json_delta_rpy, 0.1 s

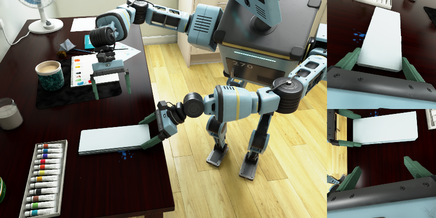R 628 -411 849, 37 38 -85, 72 -70 0, 110. L 689 -242 768, 50 -67 -56, -80 -59 0, 101. Camera 1241 142 1452, -67 -37 -65, -48 88 0

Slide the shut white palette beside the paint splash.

{"right": {"position": {"x": 0.0, "y": 0.1, "z": 0.0}}, "left": {"position": {"x": 0.2, "y": -0.1, "z": -0.4}, "grip": 1.00}}
